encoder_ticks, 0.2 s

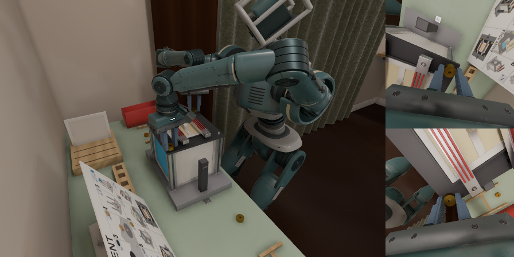R joints 93 36 -74 129 -76 103 -152, 305 -105 203, 1 -1 -100, 92 -39 1, 25. L joints 126 16 -127 85 -51 72 152, 496 81 203, 1 0 -100, 98 19 0, 25. Torso joints 377. Base. Camera 697 615 626, -40 -74 -54, -88 47 0
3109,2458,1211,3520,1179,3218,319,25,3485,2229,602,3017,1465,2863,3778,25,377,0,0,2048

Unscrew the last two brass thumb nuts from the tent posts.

3119,2459,1204,3517,1186,3213,470,40,3467,2241,630,3019,1439,2878,3633,40,377,0,0,2048
